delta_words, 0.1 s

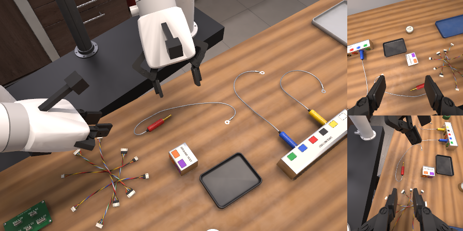R -181 469 268, 54 73 43, 65 -4 -76, 32. L -11 461 361, 23 76 -61, -96 6 -28, 76. Camera 659, -4 85 52, 100 4 0

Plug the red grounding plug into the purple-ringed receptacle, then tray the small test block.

R down 2 tipaway 0 L left 2 down 7 away 5 tipaway 3 cw 2 tipleft 1 close 1
